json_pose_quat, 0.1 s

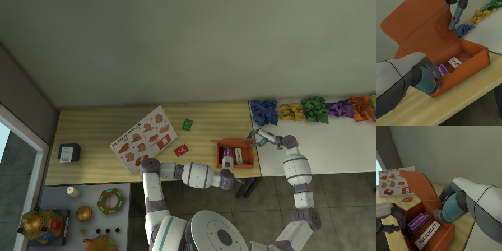R 801 -88 965, -33 61 -72, 71 67 23, 8, tips 23 47 150, 30 78 153, 6 72 152. L 639 21 867, 21 5 -98, -96 -20 -22, 0, tips 21 -56 151, 29 -73 154, 5 -72 153. Base. Camera -18 67 2578, 45 15 -88, 29 -96 -1
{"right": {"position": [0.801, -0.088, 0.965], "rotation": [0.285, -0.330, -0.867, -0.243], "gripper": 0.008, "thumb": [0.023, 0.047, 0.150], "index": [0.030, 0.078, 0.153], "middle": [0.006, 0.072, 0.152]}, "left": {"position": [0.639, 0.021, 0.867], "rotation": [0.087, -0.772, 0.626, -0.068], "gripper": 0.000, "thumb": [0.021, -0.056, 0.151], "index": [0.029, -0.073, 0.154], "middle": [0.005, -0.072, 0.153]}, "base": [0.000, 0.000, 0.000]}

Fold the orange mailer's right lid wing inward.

{"right": {"position": [0.803, -0.087, 0.964], "rotation": [0.284, -0.353, -0.853, -0.259], "gripper": 0.000, "thumb": [0.022, 0.047, 0.151], "index": [0.030, 0.071, 0.152], "middle": [0.006, 0.072, 0.153]}, "left": {"position": [0.639, 0.021, 0.859], "rotation": [0.085, -0.771, 0.627, -0.063], "thumb": [0.025, -0.078, 0.141], "index": [0.029, -0.053, 0.146], "middle": [0.006, -0.066, 0.150]}}
